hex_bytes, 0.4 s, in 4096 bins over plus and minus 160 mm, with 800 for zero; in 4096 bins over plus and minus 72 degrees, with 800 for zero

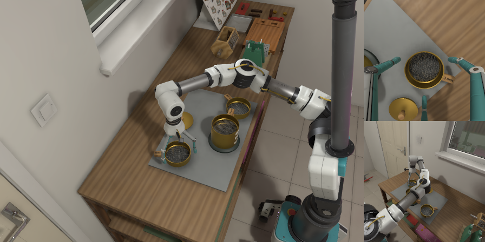R -85 1089 739, 0 100 0, -99 0 16, 149, tips 0 -81 200, 70 41 199, -70 40 199. Camera 1156, -4 77 64, 100 6 0

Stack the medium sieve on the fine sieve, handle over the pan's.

7FC8029198008008015538008BD7F974078F8008BE794800
